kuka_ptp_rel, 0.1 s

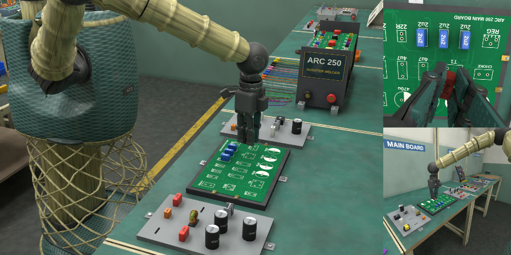R joints 137 26 37 104 -50 -60 53, 730 -138 73, 0 1 -100, 10 99 1, 13. Torso joints 454. Base. Camera 1155 -1192 639, -45 78 -43, 87 50 0

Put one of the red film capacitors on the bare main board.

PTP_REL {A1 -0.71, A2 0.96, A3 -0.28, A4 -0.04, A5 -1.09, A6 0.19, A7 -3.71}
GRIP(0.4)
